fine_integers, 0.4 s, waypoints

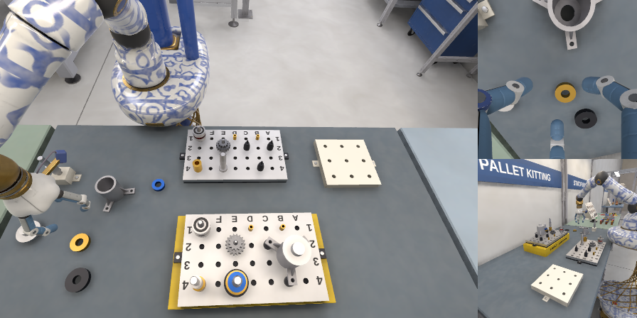R 543 -114 974, -3 0 -100, 77 63 -2, 66, tips 0 -41 146, 35 20 146, -35 20 147. Base. Camera 743 270 1525, -53 6 -85, 4 100 5
54339,-11373,97388,-13366,-28196,219,6557,0,-4064,14626,3547,2025,14639,-3550,2026,14651,0,0,0

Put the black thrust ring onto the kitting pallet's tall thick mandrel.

67857,-9931,91070,-11837,-29008,135,6613,0,-4071,14624,3590,2039,14637,-3594,2040,14649,6,-25,0
